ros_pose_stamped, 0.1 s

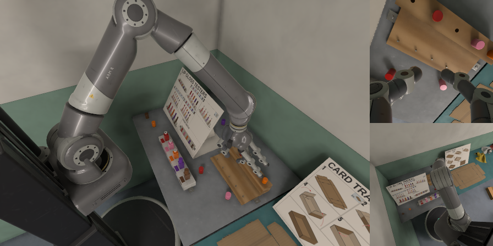R 505 -278 140, 0 -6 -100, 15 -99 6, 30, tips 0 -28 176, 30 124 157, 0 26 178, -30 125 157. Base. Camera 47 -483 831, 47 51 -72, 71 -70 -3
pose: {position: {x: 0.5055, y: -0.2782, z: 0.1396}, orientation: {x: 0.997, y: 0.074, z: -0.004, w: 0.031}}
gripper: {position: 0.0299}
thumb: {thumb_x: 0.0000, thumb_y: -0.0275, thumb_z: 0.1758}
index: {index_x: 0.0303, index_y: 0.1244, index_z: 0.1573}
middle: {middle_x: 0.0000, middle_y: 0.0257, middle_z: 0.1779}
ring: {ring_x: -0.0303, ring_y: 0.1249, ring_z: 0.1567}
base: {forward: 0.0000, left: 0.0000, turn_left: 0.000}

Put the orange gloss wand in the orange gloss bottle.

pose: {position: {x: 0.5270, y: -0.3237, z: 0.1325}, orientation: {x: 0.973, y: 0.229, z: 0.005, w: 0.032}}
gripper: {position: 0.0301}
thumb: {thumb_x: 0.0000, thumb_y: -0.0273, thumb_z: 0.1757}
index: {index_x: 0.0303, index_y: 0.1238, index_z: 0.1575}
middle: {middle_x: 0.0000, middle_y: 0.0258, middle_z: 0.1779}
ring: {ring_x: -0.0303, ring_y: 0.1248, ring_z: 0.1573}
